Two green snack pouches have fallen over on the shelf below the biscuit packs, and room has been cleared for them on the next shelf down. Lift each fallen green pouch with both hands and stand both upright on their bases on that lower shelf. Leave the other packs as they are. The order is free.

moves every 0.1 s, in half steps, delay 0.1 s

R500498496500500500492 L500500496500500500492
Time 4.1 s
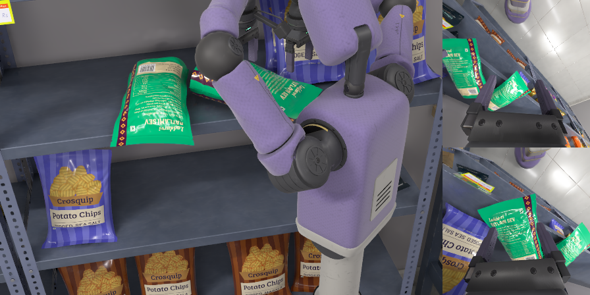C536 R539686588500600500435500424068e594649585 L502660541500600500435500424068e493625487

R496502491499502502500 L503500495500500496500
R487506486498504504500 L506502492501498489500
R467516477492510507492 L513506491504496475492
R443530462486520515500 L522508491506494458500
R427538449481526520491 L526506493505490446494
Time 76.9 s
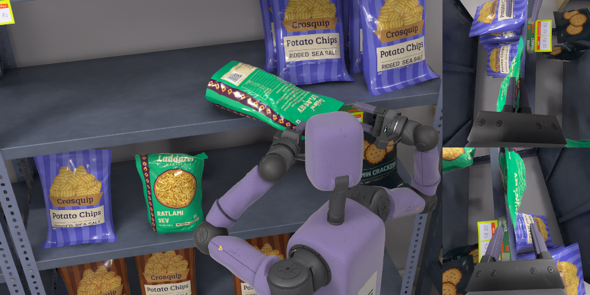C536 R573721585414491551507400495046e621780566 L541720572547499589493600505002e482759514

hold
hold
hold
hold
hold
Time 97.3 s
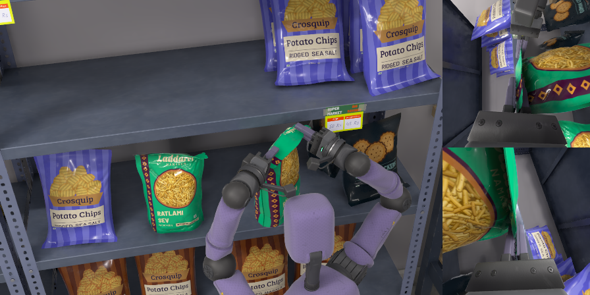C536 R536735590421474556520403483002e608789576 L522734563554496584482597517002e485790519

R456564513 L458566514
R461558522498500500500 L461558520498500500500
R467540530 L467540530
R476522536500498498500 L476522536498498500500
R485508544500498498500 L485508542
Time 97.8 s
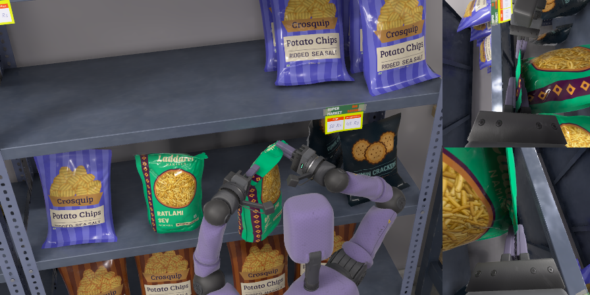C536 R525752596421476557518403485002e606795582 L510750569555496584483597515002e478806522

R491500551 L492502549
R498498559 L498500557500498500500
R503498564e497508505 L505498562e518486510
R508496561502498502500e494516511 L508496561e517480506
R509496557 L507496555500498500500e518474504
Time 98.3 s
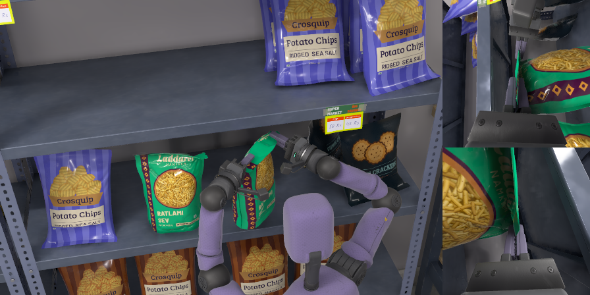C536 R523753613420477555518403485002e604799585 L509752587554498584483597514002e483803525

R508498551 L506498548e520476504
R506496540500500500500 L506496540502498498500e521476506
R504498531 L506496530502498500500e522480504
R503498525 L506496522502498500500e518484502
R505496517 L505498515e514484503
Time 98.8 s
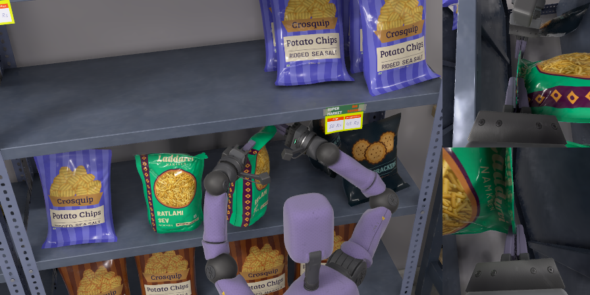C536 R524753626419477555518403486001e603799586 L510752600553498585482597514002e488797526

R504498509 L503498507e508490500
R500506500 L502506498
R499516496 L501516494
R501526496 L501526494
R501534496 L503534495
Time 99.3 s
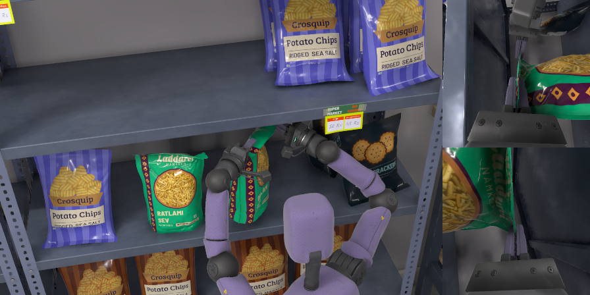C536 R524755629420477555518403485001e603801587 L510754602552497585482597514002e487798526

R501538496500498500500 L503538495
R501534494 L501534494
R501520494 L501520494
L501506494
hold
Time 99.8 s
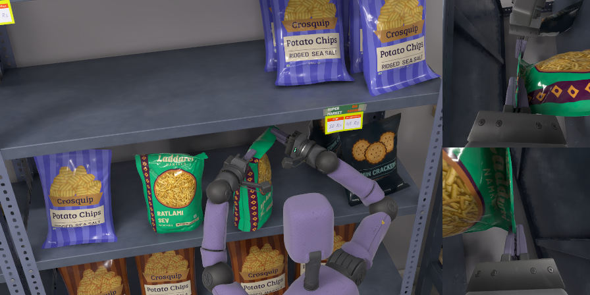C536 R524764629419477554518403486001e605809588 L510763602552497585483597514001e484808526

hold
hold
hold
hold
hold
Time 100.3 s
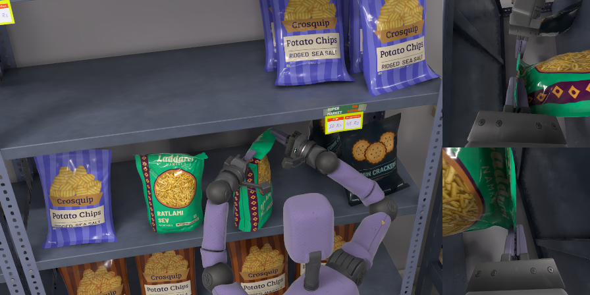C536 R524764629419477554518403486001e604809588 L510763602552497585483597514001e484808526

hold
E507509
E521528
E532544
E532543
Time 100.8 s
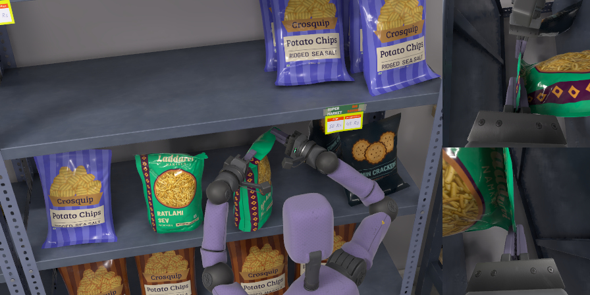C536 R524764629419477554518403486001e604809588 L510763602552497585483597514001e484808526

hold
hold
hold
hold
hold
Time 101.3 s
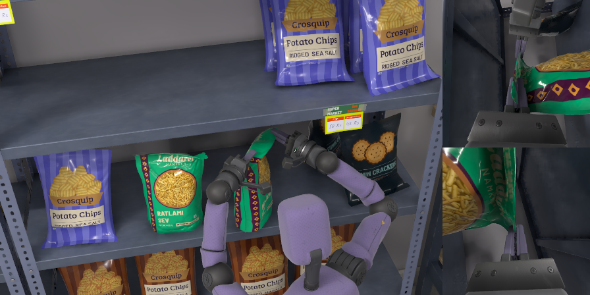C536 R524764629419477554518403486001e604809588 L510763602552497585483597514000e484808526

hold
hold
hold
hold
hold
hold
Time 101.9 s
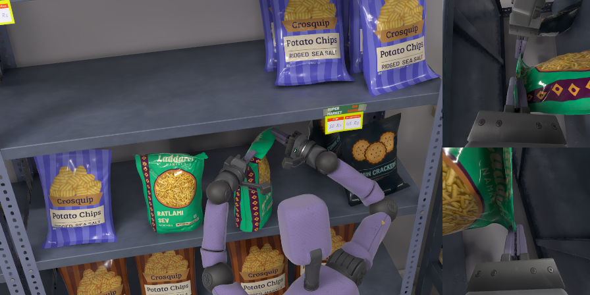C536 R524764629419477554518403486001e604809588 L510763602552497585483597514000e484808526

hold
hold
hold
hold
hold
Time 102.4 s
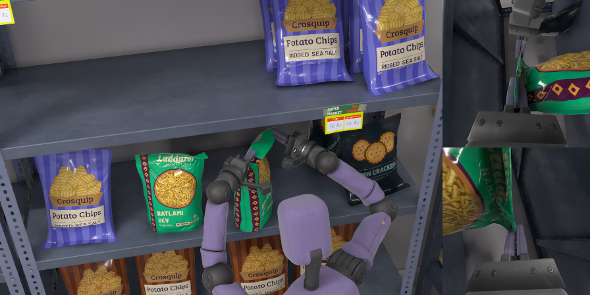C536 R524764629419477554518403486001e604809588 L510763602552497585483597514000e484808526

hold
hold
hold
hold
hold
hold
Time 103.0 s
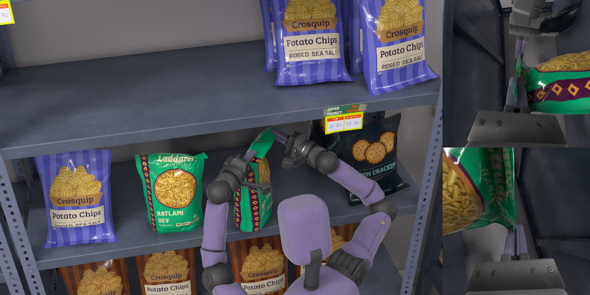C536 R524764629419477554518403486001e604809588 L510763602552497585483597514000e484808526

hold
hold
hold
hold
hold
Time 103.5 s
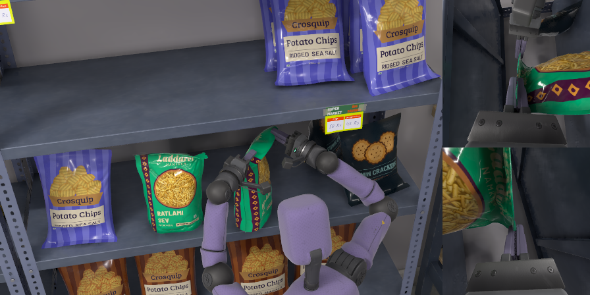C536 R524764629419477554518403486001e604809588 L510763602552497585483597514000e484808526

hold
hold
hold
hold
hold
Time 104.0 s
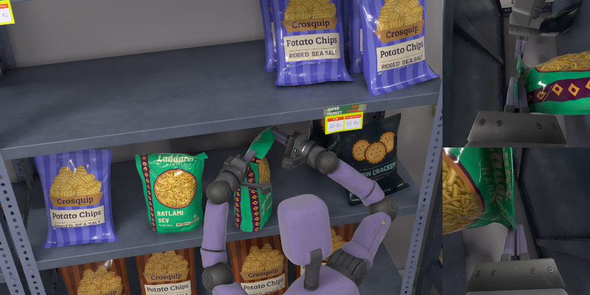C536 R524764629419477554518403486001e604809588 L510763602552497585483597514000e484808526

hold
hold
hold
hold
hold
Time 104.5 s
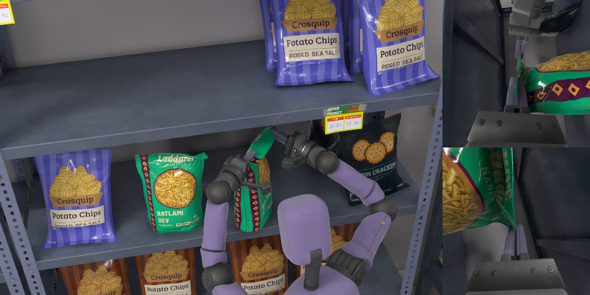C536 R524764629419477554518403486001e604809588 L510763602552497585483597514000e484808526

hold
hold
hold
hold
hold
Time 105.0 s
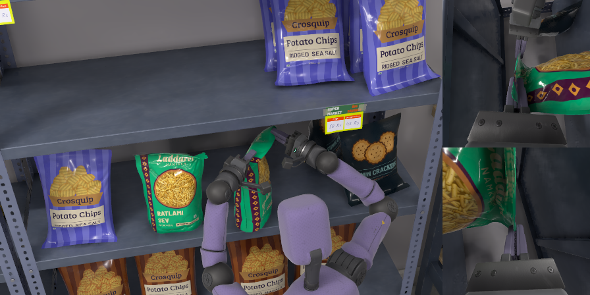C536 R524764629419477554518403486001e604809588 L510763602552497585483597514000e484808526

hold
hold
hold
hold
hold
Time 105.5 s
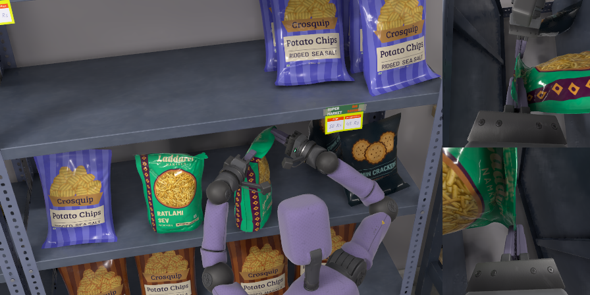C536 R524764629419477554518403486001e604809588 L510763602552497585483597514000e484808526

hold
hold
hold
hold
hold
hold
